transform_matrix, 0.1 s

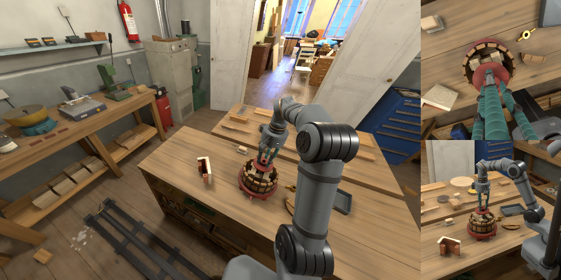R 555 195 213, 0 0 -100, 41 -91 0, 39. Base. Camera 15 210 761, 66 36 -66, 48 -88 0
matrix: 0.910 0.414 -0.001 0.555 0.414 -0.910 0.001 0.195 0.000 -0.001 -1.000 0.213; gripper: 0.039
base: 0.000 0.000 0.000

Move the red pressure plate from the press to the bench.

matrix: 0.911 0.412 0.006 0.554 0.412 -0.911 0.003 0.177 0.007 0.000 -1.000 0.259; gripper: 0.001
